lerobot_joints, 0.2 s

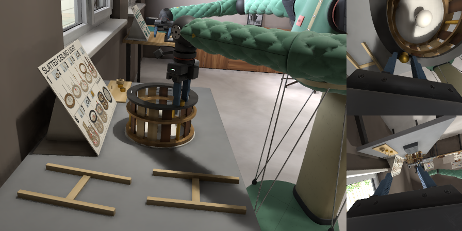R joints 53 81 -63 94 -29 67 90, 702 -524 973, 15 89 -42, -99 17 1, 66. L joints 76 64 -82 117 82 -89 -166, 674 336 922, -1 0 -100, -63 -78 0, 36. Torso joints 661. Camera 791 1214 1259, -10 -91 -41, -99 8 8
{"right_j1.pos": 53.1, "right_j2.pos": 81.0, "right_j3.pos": -63.4, "right_j4.pos": 93.5, "right_j5.pos": -29.4, "right_j6.pos": 66.6, "right_j7.pos": 90.2, "right_grip.pos": 60, "left_j1.pos": 75.9, "left_j2.pos": 63.7, "left_j3.pos": -81.7, "left_j4.pos": 116.7, "left_j5.pos": 82.5, "left_j6.pos": -89.1, "left_j7.pos": -166.2, "left_grip.pos": 33, "t1.pos": 660.6}

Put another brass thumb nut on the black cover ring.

{"right_j1.pos": 53.2, "right_j2.pos": 81.1, "right_j3.pos": -63.3, "right_j4.pos": 93.6, "right_j5.pos": -29.4, "right_j6.pos": 66.7, "right_j7.pos": 90.3, "right_grip.pos": 60, "left_j1.pos": 78.4, "left_j2.pos": 63.6, "left_j3.pos": -81.5, "left_j4.pos": 117.0, "left_j5.pos": 84.5, "left_j6.pos": -90.8, "left_j7.pos": -164.8, "left_grip.pos": 33, "t1.pos": 658.9}
